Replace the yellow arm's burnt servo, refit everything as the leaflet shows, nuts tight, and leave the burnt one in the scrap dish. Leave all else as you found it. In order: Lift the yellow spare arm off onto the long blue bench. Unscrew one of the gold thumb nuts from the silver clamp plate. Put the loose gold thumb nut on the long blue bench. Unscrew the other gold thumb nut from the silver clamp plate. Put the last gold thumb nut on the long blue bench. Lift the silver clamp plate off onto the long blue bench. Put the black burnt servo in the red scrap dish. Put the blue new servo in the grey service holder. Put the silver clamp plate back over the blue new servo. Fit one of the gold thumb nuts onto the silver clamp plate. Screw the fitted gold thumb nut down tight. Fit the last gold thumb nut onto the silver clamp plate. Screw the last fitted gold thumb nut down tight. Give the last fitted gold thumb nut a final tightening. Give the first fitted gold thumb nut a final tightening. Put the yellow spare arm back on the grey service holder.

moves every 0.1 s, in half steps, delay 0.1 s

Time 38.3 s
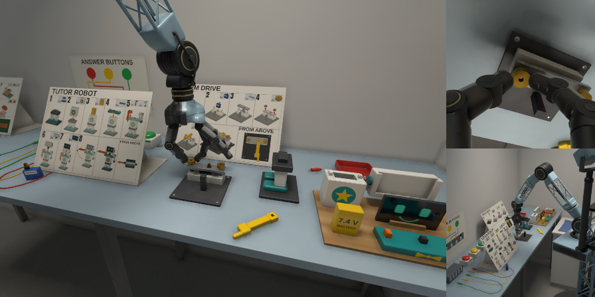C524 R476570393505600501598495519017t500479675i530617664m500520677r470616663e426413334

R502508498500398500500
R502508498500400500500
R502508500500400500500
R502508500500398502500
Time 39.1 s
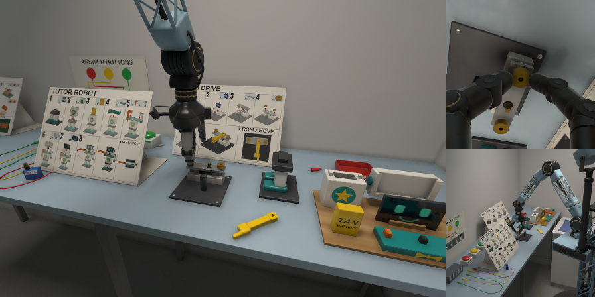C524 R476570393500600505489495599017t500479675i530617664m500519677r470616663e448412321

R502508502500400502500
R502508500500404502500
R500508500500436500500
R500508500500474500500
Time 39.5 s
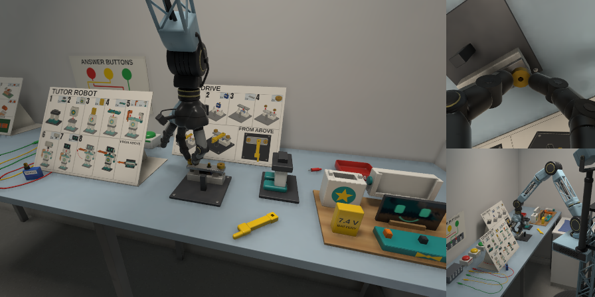C524 R477570393496600503428495569017t500479676i530617664m500519677r470616663e460415316

hold
hold
R500494500t500504499m500494499
R500482500500506502500t500501500m500498500
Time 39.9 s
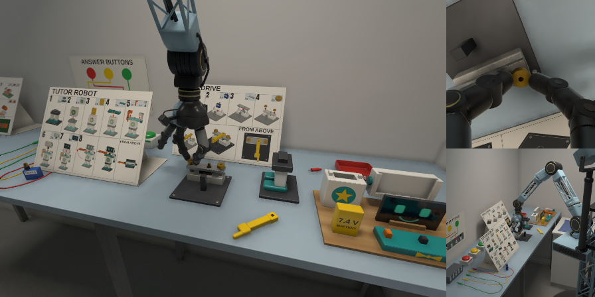C524 R477570393496600503424495565017t500479676i530617664m500519677r470616663e462416315

R500484500502542500500t500499500m500501500
R500494500500578500500i500502498m500503500r500502498
R496498499500596500500i500505496m500502501r500505496
R498500500500600500500i500506495r500506496
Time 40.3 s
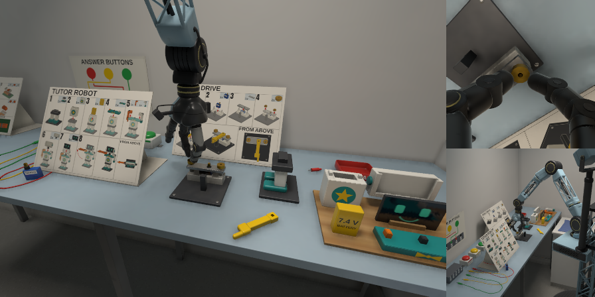C524 R477568393497600504446495584016t500480675i530617663m500519677r470617663e457413315

R500500498500600500500t500499500i500505496
R500500500500600500500i500504497r500503498
R498498502500600500500
R498498502500600500500r500501499
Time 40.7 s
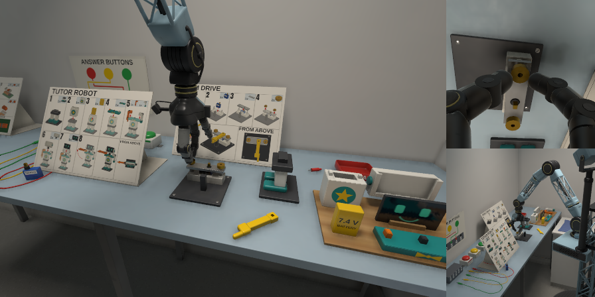C524 R477568393501600505528495596018t500478676i530625657m500519678r470624658e446411321

R498500500498598498500
R500502500498598498500m500501500
R498500502500600500500r500502498
R500500502500600500500r500502498
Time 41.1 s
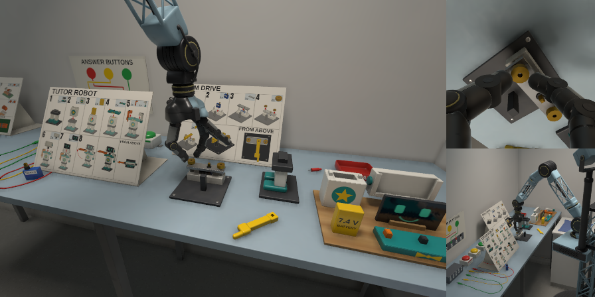C524 R476568393504600503585495552018t500478676i530625657m500520678r470623659e434411327

R500500500498598500500
R498500500498598500500
R500502500500600498500r500503497
R500502500500600498500
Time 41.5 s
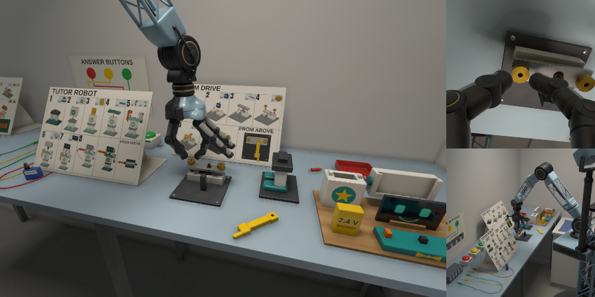C524 R476567393504600499598495480019t500478676i530625657m500520678r470623659e424413333

R500500502498598500500
R500500502498600500500
R502502500500602500500
R500500500500602500500
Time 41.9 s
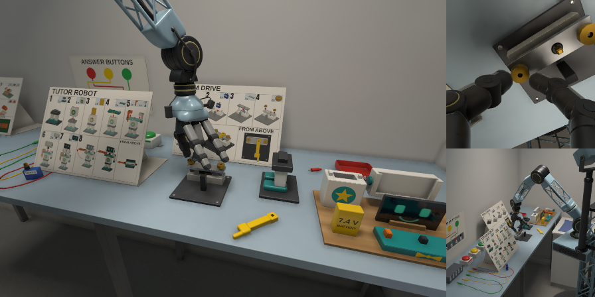C524 R476567394503600496558495418019t500478676i530625657m500520678r470623659e414417340

R500500500500604500500
R500500500498604500500
R500502500498604500500
R502500500500604500500
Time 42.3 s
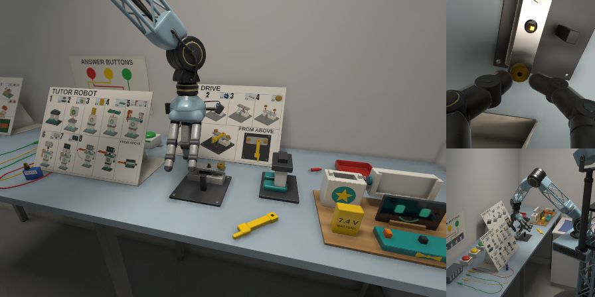C524 R476567394499600495484495401019t500478676i530625657m500520678r470623659e407422346

R502502498500602500500
R500500498498594500500
R500500500498562500500
R500500500
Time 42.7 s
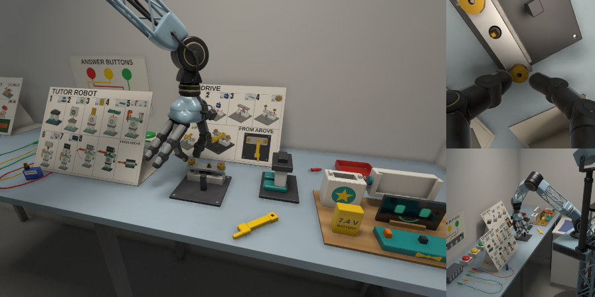C524 R476567394496600496423495437019t500478676i530625657m500520678r470623659e400427351

hold
hold
R500514500t500501500m500498500r500502498
R502526500502494500500m500496499
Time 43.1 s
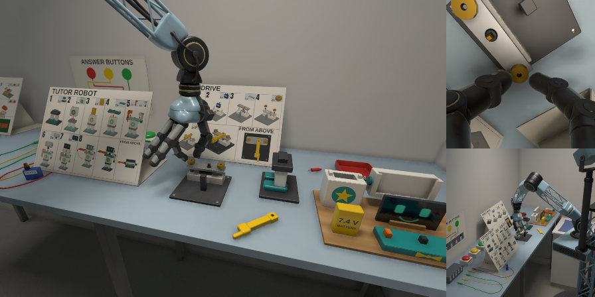C524 R476568394496600496420495440019t500478676i530625657m500520678r470623659e399428351

R502520500502458500500t500508497i500497502m500486495r500499500
R500508498500420500500t500507498i500495504m500488496r500498502
R500506498500400500500t500508497i500495505m500486495r500498502
R500506500500396500500i500492506r500499500
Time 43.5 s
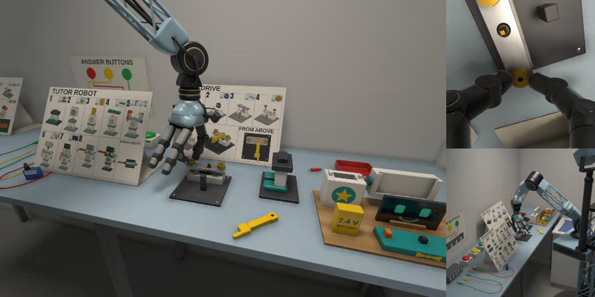C524 R477570394497600496441495419017t500478675i530621660m500519678r470618663e403427351

R500506498500394500500i500494505m500486495r500499500
R500506498500394500500t500508497i500499501r500499501
R500506498500394500500r500495504
R500506498500394500500t500509497i500504497m500485495r500495504
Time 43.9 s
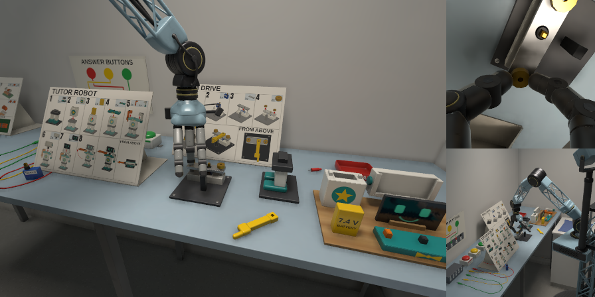C524 R476570393501600495524495403017t500479675i530614666m500519677r470617663e410422346

R500506498500394500500r500499501
R500506498500394500500t500510497r500500499
R500506498502394500500r500501499
R500506498502396500500
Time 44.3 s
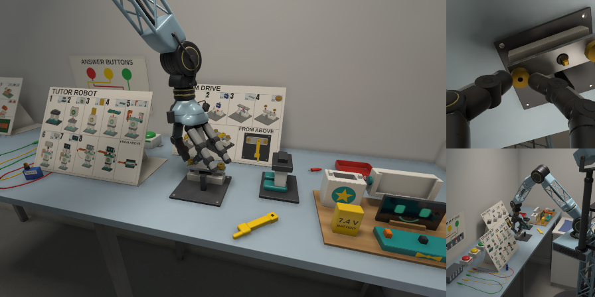C524 R476570393504600496580495440017t500478675i530617664m500519677r470614666e418417340

R500506498500398500500r500498501
R500506500500398500500
R500506500500398500500
R500506498500398500500
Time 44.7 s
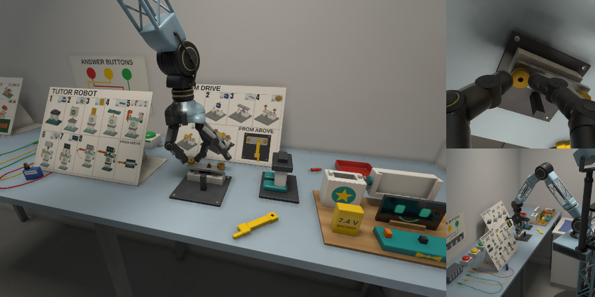C524 R476570393505600501598495520017t500479675i530617664m500519678r470612667e427413333

R500506500500398500500
R502506500500400502500
R502506498500400502500
R500506500500398502500
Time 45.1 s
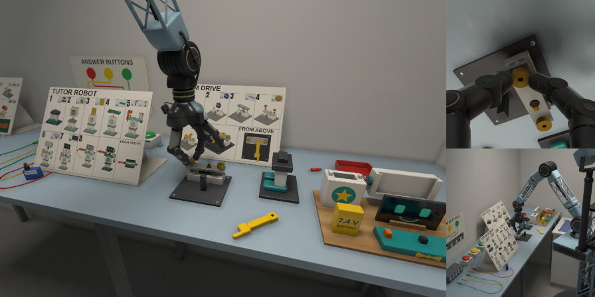C524 R476570393503600504558495581017t500479675i530617664m500519678r470611667e438412327

R500506500500398500500m500484494r500499501
R500506500500398500500
R500506500500398502500
R500506500500398502500
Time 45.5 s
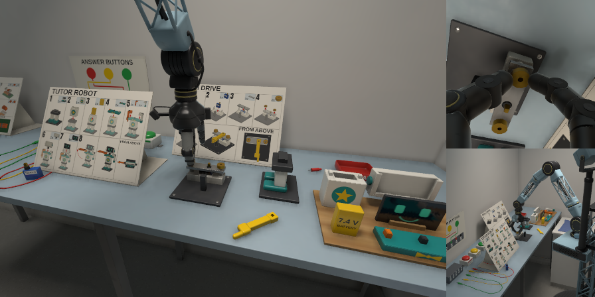C524 R476570393500600505487495599017t500479675i530617664m500519677r470611668e450412320

R500506500500400502500
R500506500500406500500
R500506500500440500500t500508498m500488496
Rt500506498m500490497r500501499
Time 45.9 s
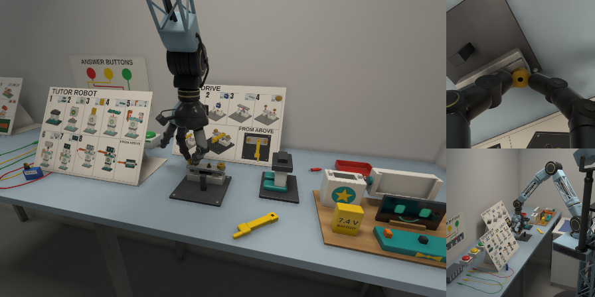C524 R476570393497600504427495568017t500479675i530617664m500519677r470611668e461415315

R500506500500496502500
Ri500501499r500502498
hold
R500502498t500505499m500493498
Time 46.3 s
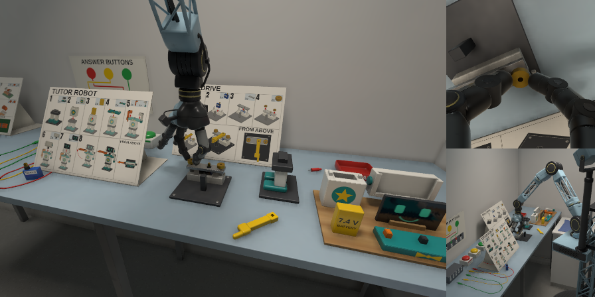C524 R476570393496600503424495565017t500478675i530616664m500519678r470612667e463416314

R500492498t500502500i500502499m500497500r500500501
R500480498500506500500t500501500i500502499m500499500r500499501
R500482500500542500500
R500492500500578500500i500502498m500501500r500502499
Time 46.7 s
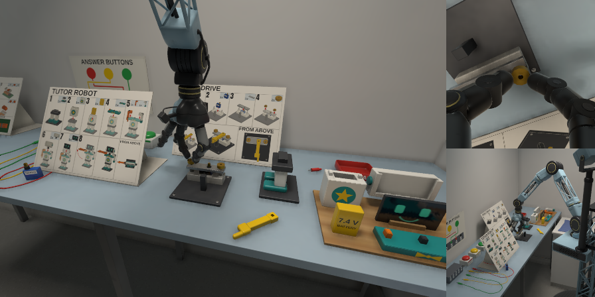C524 R477568393496600503425494566016t500479675i530616664m500518678r470613667e463415313

R498500502500596500500t500499500i500505496m500502500r500508494
R498498500500600500500i500505496r500509493
R498498498500600500500i500508493r500508493
R500500500498600500500r500506495
